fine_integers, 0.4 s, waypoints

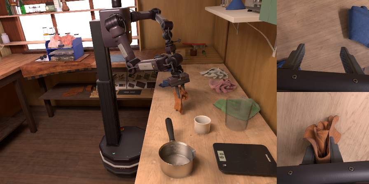R 486 -508 991, 16 -2 -99, -92 -36 -15, 19. L 466 112 1021, 24 -11 -96, -42 -91 0, 68. Base. Camera 407 -1584 1514, -14 90 -42, 99 12 -7
48610,-50766,99130,-25178,17314,-2199,1922,46570,11220,102147,29841,-6605,3990,6829,0,0,0

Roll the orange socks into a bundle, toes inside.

51271,-55918,99654,-22867,19753,-3142,999,46563,11223,102132,29844,-6606,3987,6829,-1,9,2
